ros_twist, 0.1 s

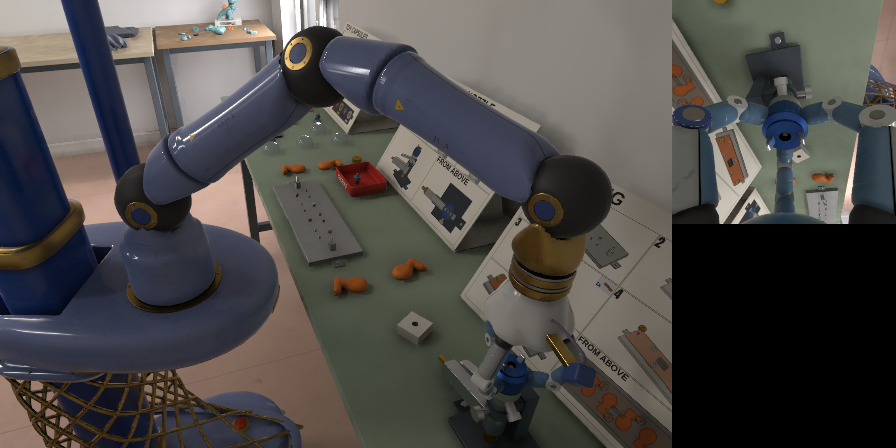R 567 -228 140, 0 1 -100, -96 29 1, 35, tips 0 -25 132, 22 14 132, -22 14 132. Base. Camera 391 -610 605, -6 83 -55, 100 7 -1

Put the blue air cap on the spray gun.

twist: {linear: {x: -0.004, y: 0.005, z: 0.001}, angular: {x: -0.01, y: 0.00, z: 1.07}}
gripper: {position: 0.037}
thumb: {thumb_x: 0.000, thumb_y: 0.000, thumb_z: 0.000}
index: {index_x: 0.010, index_y: 0.003, index_z: -0.003}
middle: {middle_x: -0.010, middle_y: 0.005, middle_z: 0.002}
cmd_vel: {linear: {x: 0.000, y: 0.000}, angular: {z: 0.00}}
